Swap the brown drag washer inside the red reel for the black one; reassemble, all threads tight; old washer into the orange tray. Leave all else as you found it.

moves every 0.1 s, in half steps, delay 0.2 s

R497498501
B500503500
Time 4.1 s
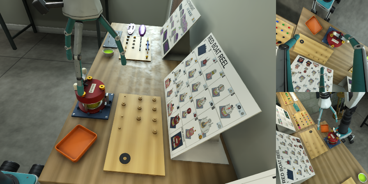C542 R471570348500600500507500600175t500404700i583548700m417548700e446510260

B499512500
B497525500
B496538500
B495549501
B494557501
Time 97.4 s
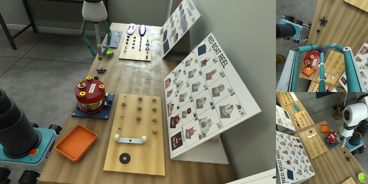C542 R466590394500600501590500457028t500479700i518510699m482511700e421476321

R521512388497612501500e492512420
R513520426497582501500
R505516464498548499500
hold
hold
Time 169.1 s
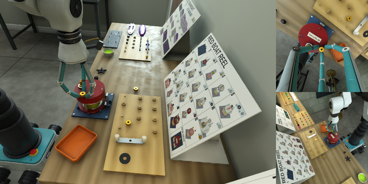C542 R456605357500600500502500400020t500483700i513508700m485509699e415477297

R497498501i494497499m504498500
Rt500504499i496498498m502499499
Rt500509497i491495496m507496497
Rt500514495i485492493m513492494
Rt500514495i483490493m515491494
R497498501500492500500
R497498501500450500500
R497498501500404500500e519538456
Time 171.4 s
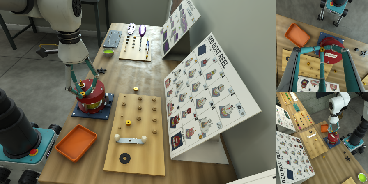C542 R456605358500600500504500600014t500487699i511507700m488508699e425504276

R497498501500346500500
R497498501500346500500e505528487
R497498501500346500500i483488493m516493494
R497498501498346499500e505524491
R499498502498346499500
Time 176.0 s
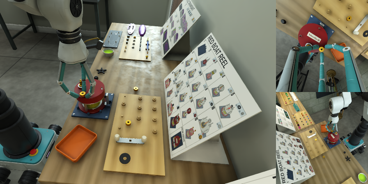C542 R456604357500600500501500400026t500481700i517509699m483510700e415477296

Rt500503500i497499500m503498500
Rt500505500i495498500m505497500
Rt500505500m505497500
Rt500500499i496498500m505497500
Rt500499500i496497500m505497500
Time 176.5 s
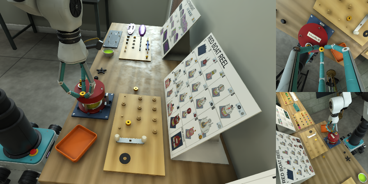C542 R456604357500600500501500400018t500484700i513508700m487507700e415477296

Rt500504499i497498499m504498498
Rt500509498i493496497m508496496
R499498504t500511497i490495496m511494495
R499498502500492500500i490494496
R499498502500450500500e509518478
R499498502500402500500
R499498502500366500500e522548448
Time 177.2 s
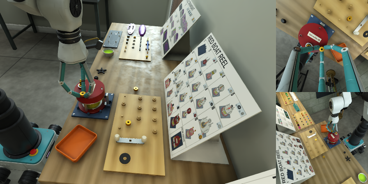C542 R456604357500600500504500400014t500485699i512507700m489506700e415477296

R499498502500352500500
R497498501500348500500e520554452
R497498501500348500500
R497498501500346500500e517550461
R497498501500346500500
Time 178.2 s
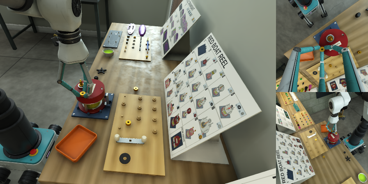C542 R456604357500600500580499560014t500487699i512508700m489507700e423497279

R497498501499346502500
R497498501499346502500t500506498i490490495m512495496e508532484
R497498501499346502500
R497498501498346499500
R497498501500346500500e508534486
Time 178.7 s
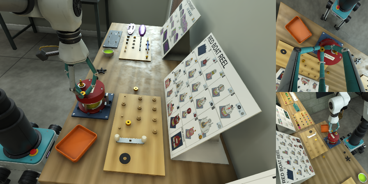C542 R456604358500600500482500598014t500487699i512508699m489507700e425505276

R497498501500346500500
R498498499500346500500e505530487
R498498499500346500500
R498498499498348499500e504526489
R498498499498348499500
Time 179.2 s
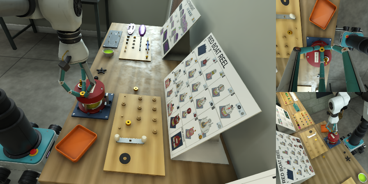C542 R456604358500600500408500538014t500486699i511508699m488507700e426510274

R498498499499354497500m513496495e502522490
R500498500500396500500
R500498500500442500500
hold
hold
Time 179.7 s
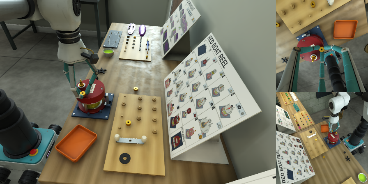C542 R456604358500600500416500445014t500485699i511507699m488507699e427515272

hold
hold
R500498500500508500500t500504499i496496498m506498498
R500496500500520500500t500499500i500500501m501500500
R500490500500560500500i501500500m499500500
R499484502500604500500t500499500i501501500m499501500e492476503
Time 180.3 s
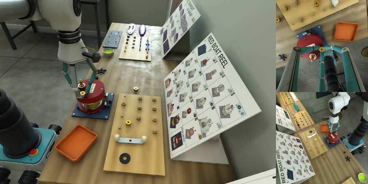C542 R456604358500600500418500442015t500485699i511507699m488507700e428516272

R499482502498636499500t500498500i502501500m499501500e491466507
R499482504498648499500t500497500i503502500m499501500e489462506
R497490503500650500500t500498500m498501500e490468509
R499494504500652500500i502501500e489468506
R497496503500652500500i502501500m498501499
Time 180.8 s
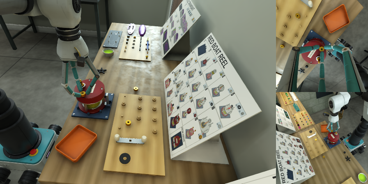C542 R456602357500600500400500507021t500482699i513509699m486509700e426511273

R499496504500652500500e490470509
R497498503500652500500i501500500m499500500
R499498502500652500500e489466513
R497498501500652500500
R499498502500652500500
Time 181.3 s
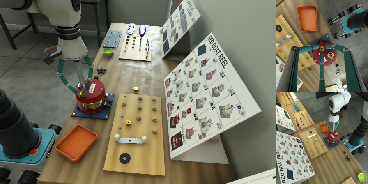C542 R456601357500600500460500592025t500481699i516510699m483510699e424504275

R497498503500652500500e487464517
R497498501500652500500
R499496502500652500500e485460522
R499498502500652500500
R499498502500652500500e483456528
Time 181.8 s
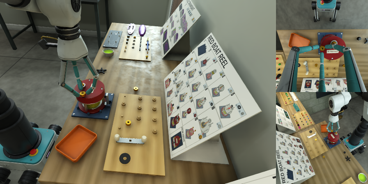C542 R456602357500600500571500570025t500481699i516510699m483510700e421495280

R497498501500652500500
R497496503500652500500e479450537
R497496503500652500500
R499498502500652500500e483462532
R499498502500652500500e488476521
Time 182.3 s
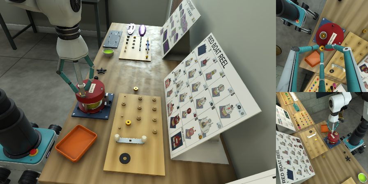C542 R456601357500600500595500468025t500481699i516510699m483510700e418484287

R497500501500652500500
R499504502498644499500
R499510502498604499500
R499514504
R497512501501520498500
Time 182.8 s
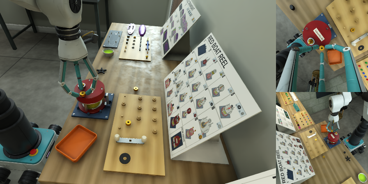C542 R456602357500600500517500402025t500481699i516510699m483510700e415478294

hold
hold
hold
R499498504t500503500i498499500m503499500
Rt500505500i496498500m505497500
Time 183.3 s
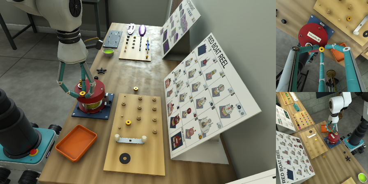C542 R456604357500600500502500400025t500481699i516510699m483510700e415477295

Rt500505500
Rt500505500i496498500m505497500
Rt500499500i496498500m501499500
Rt500502499i499499500m502499499
Rt500507498i495496498m507496497
Rt500510497i492495496m510494496
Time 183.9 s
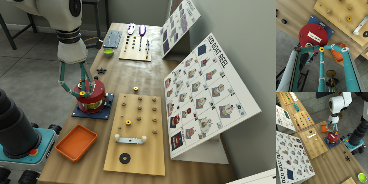C542 R456604357500600500502500400016t500485700i512507700m488507700e415477295

R497498501500492500500t500507498i494496497m508495497
R497498501500452500500
R497498501500404500500e519538460
R499498502500368500500
R497498501498352499500e525554452
R497498501498348499500
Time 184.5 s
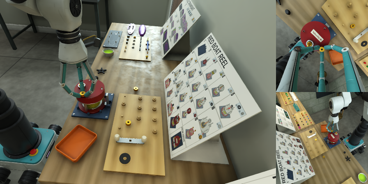C542 R456604358500600500534500406015t500486699i512508699m488507699e416480292

R497498501498346499500t500508498i493494497m509494497e520552458
R497498501500346500500t500509497i491493496
R497498501499346502500m510493496e515544467
R497498501499346502500
R497498501500346500500i491492496e514544475
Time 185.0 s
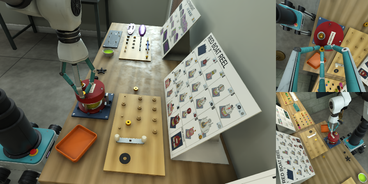C542 R456604358501600500599499487014t500487699i512508699m489507700e421490283

R497498501500346500500
R497498501500348500500e511540476
R497498501498348499500
R499498502498346499500e509534482
R497498501500346500500
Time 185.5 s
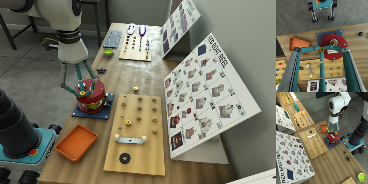C542 R456604358500600500556500583014t500487699i511508699m489507700e423499278

R498498499500346500500e508534486
R497498501500346500500
R498498499498346499500e507530488
R497498501498346499500
R499498502498346499500e508530490
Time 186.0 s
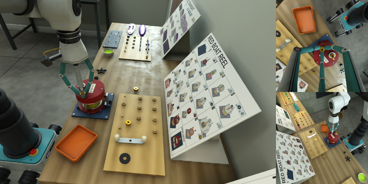C542 R456604358500600500451500587014t500487699i511508699m488507700e425506275

R499498502500346500500
R499498502500346500500i493491497e504526489
R497498501500348500500
R497498501498356499500
R497498501498396499500
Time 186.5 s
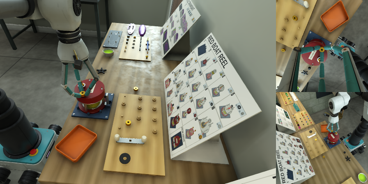C542 R456604358500600500401500484014t500487699i511508699m488507700e427513272

R499498502500442500500e500512494
hold
hold
hold
Ri494492497m512494496
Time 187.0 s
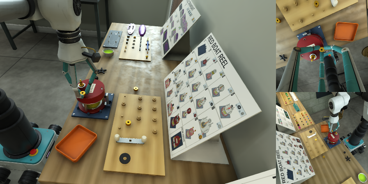C542 R456604357500600500419500441014t500486699i511507699m488506699e428516272

R497498501498504499500t500504499i497496499m506497498
R497498501498508499500t500499500i499500500m500499500
R499494502500536500500i501501500m499500500
R499488502500580500500t500499500i501501500m499501500e492480499
R499482502500620500500t500498500i502501500m498501500e489472500
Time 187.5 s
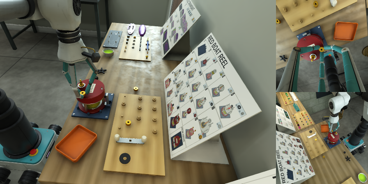C542 R456604357500600500417500444016t500485699i511508699m487507700e428516272

R497482503500642500500t500497500i503501500m498501500e489466506
R497486503500650500500m498500500e489468506
R499494502500652500500i502501500m498501500e490472505
R499494502500652500500i502501500
R499496504500652500500e491472507
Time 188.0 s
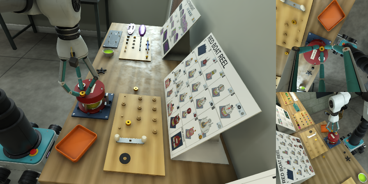C542 R456601357500600500408500538024t500481700i515509699m483509700e426509273

R497498503500652500500
R497498501500652500500t500499500e489466513
R497498501500652500500
R499498502500652500500e488464515
R499498502500652500500
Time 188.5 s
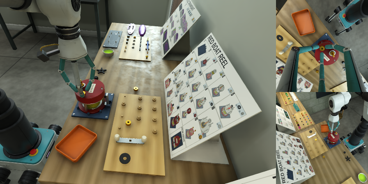C542 R456601357500600500492500600026t500480700i516510699m483509700e424502276

R499498504500652500500e488464519
R497498503500652500500
R497496501500652500500e483458521
R497496501500652500500
R499496502500652500500e481454527
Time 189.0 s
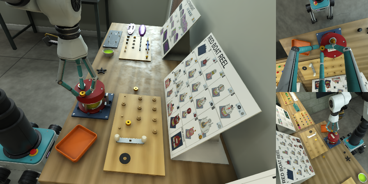C542 R456601357500600500585500553026t500480700i516510699m483509700e421494280

R497498501500652500500
R499498502500652500500e480452535
R497498501500652500500
R499498504500652500500e476448546
R499500504501652498500
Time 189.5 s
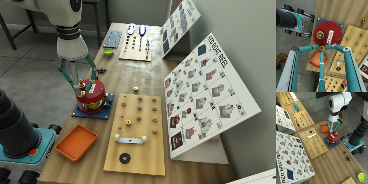C542 R456601357500600500591500458026t500480700i516510699m483509700e418486285

R499502502499652497500
R499506502498626499500
R497512501500580500500
R499514502e501492520
Re503498510
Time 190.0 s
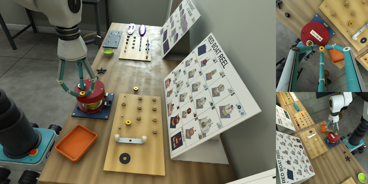C542 R456603357500600500506500400026t500480700i516510699m483509700e413475298

hold
hold
hold
Rt500503500i499499501m504499500
Rt500505500i497498501m506498500
R497498503t500505500i496497500m505497500
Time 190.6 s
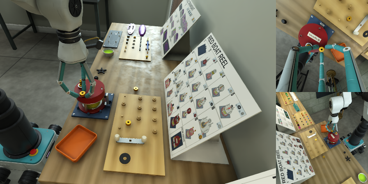C542 R456604357500600500502500400026t500480700i516510699m483509700e413474300

Rt500505500i495497500m505497500
Rt500500499i495497500m501499500
Rt500503499i497498499m503498498
Rt500507497i493495496m509494496
Rt500508498i493496496
R497498501500492500500t500507498
